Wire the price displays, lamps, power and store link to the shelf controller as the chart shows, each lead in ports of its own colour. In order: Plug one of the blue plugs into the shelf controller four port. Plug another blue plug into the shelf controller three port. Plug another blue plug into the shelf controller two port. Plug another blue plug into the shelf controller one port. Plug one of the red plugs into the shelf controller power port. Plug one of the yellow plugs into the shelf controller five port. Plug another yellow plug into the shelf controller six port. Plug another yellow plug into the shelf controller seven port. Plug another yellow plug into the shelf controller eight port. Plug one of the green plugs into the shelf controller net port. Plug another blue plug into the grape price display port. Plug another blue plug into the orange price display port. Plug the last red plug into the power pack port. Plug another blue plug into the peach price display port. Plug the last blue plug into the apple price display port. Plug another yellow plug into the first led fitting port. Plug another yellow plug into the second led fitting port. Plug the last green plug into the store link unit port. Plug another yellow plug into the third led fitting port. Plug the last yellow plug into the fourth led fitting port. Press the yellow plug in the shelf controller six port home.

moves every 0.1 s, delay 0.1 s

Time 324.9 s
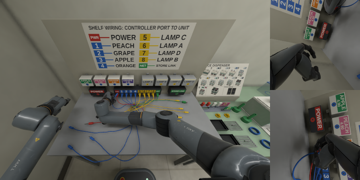C544 R456639366545574550443481580000t516539607i524547608m506544568r487541560e534594296 L385615326447581525480517404016t518476608i526431609m506456575r487459567e399604206

R500494498m500500497r500501498
Rm500500497
Rr500501499
Rm500501498r500501499
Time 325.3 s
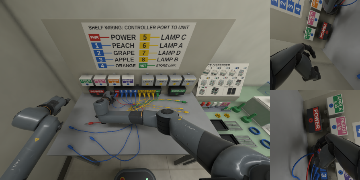C544 R456637365545574549443481580000t516539607i524547608m506544565r487541558e535593297 L385615326447581525480517404016t518476608i526431609m506456575r487459567e399604206

Rr500501499
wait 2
R498501496
R495503490
R490506481e494497500
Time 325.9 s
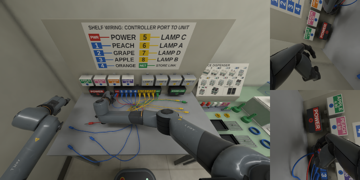C544 R456637365545574549443481580000t516539607i524547608m506545563r486543557e535593297 L385615326447581525480517404016t518476608i526431609m506456575r487459567e399604206

R487508475500499499500e492491503
R485509472e490490503
R485510472e487490502
R488511476e488491501
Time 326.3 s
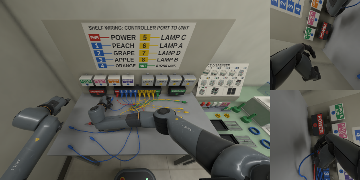C544 R451640354545574550442481579000t516539607i524548608m506545563r486543557e531591297 L385615326447581525480517404016t518476608i526431609m506456575r487459567e399604206

R490511481499500501500e489493499
R495513488e492495499
R498516494498500501500e494495500
R501517499e497499499
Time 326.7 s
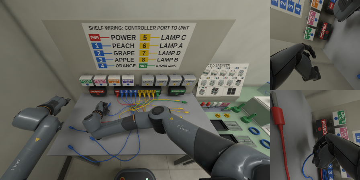C544 R447645346544574550442481580000t516539607i524548608m506545563r486543557e527588297 L385615326447581525480517404016t518476608i526431609m506456575r487459567e399604206

R502516501498500501500e499504498
R501513501e500505497
R501508501499500501500e500503498
R501504500
